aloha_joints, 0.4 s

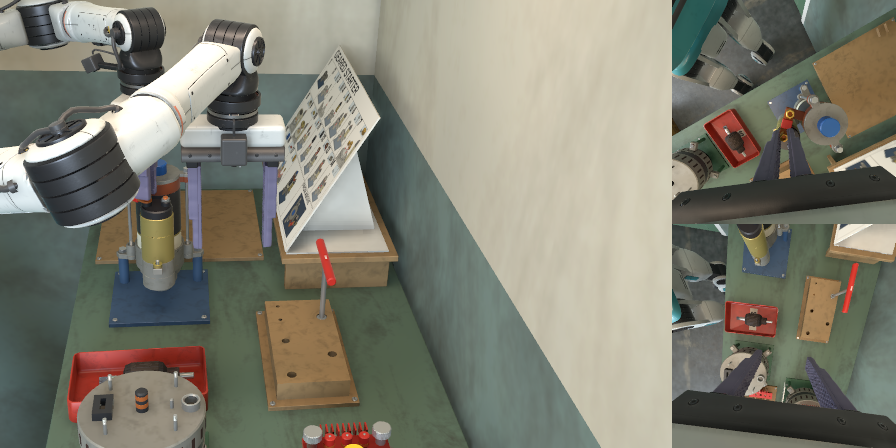R joints 138 64 -121 105 -68 97 -27, 407 -346 289, 0 -1 -100, 90 -43 1, 80. L joints 97 2 -81 85 -83 100 -141, 404 -60 236, 0 0 -100, 71 70 0, 13. Torso joints 359. Base. Camera -68 -1226 846, 52 71 -47, 82 -56 7
[1.701, 0.031, -1.405, 1.487, -1.450, 1.751, -2.461, 0.10, 2.405, 1.108, -2.112, 1.840, -1.188, 1.699, -0.469, 0.63, 0.359, 0.000, 0.000, 0.000]

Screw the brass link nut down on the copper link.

[1.692, 0.027, -1.392, 1.482, -1.462, 1.763, -2.844, 0.22, 2.405, 1.109, -2.112, 1.840, -1.188, 1.698, -0.469, 0.63, 0.359, 0.000, 0.000, 0.000]
